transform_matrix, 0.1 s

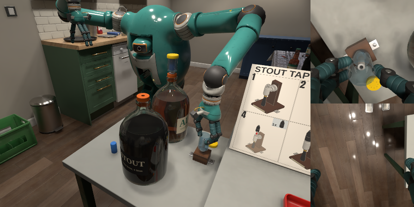R 387 -206 379, 0 0 -100, 0 100 0, 126, tips 0 -75 146, 12 74 147, -12 74 147. L 400 528 105, 1 -1 -100, -42 -91 1, 32, tips 0 25 145, 12 -24 146, -12 -24 146. Base. Camera 956 708 527, -72 -53 -45, -60 80 0
right matrix: -1.000 -0.001 0.004 0.387 -0.001 1.000 0.001 -0.206 -0.004 0.001 -1.000 0.379; gripper: 0.126; thumb: 0.000 -0.075 0.146; index: 0.012 0.074 0.147; middle: -0.012 0.074 0.147
left matrix: 0.906 -0.423 0.011 0.400 -0.422 -0.906 -0.014 0.528 0.016 0.008 -1.000 0.105; gripper: 0.032; thumb: 0.000 0.025 0.145; index: 0.012 -0.024 0.146; middle: -0.012 -0.024 0.146
base: 0.000 0.000 0.000

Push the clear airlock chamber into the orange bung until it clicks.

right matrix: -1.000 -0.001 0.004 0.387 -0.001 1.000 0.001 -0.207 -0.004 0.001 -1.000 0.379
left matrix: 0.906 -0.423 0.010 0.399 -0.423 -0.906 -0.014 0.527 0.015 0.009 -1.000 0.128; gripper: 0.017; thumb: 0.000 0.012 0.141; index: 0.012 -0.015 0.143; middle: -0.012 -0.013 0.144
